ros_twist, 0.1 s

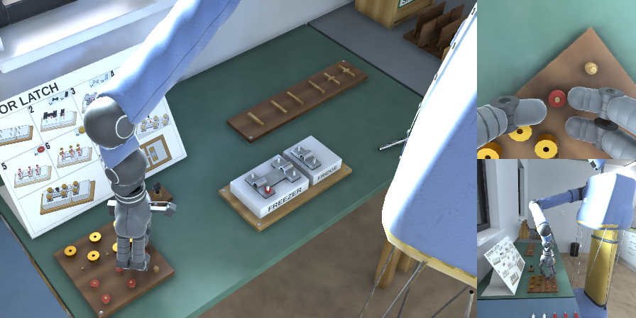R 634 181 27, -1 1 -100, -42 91 1, 18, tips 0 -21 159, 15 19 160, -15 20 160. Base. Camera 48 766 1111, 36 -61 -71, -86 -52 1

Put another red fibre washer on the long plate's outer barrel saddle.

twist: {linear: {x: 0.000, y: 0.000, z: 0.000}, angular: {x: 0.00, y: 0.00, z: 0.00}}
gripper: {position: 0.012}
thumb: {thumb_x: 0.000, thumb_y: 0.061, thumb_z: 0.000}
index: {index_x: 0.000, index_y: -0.051, index_z: 0.001}
middle: {middle_x: 0.000, middle_y: -0.051, middle_z: 0.001}
cmd_vel: {linear: {x: 0.000, y: 0.000}, angular: {z: 0.00}}
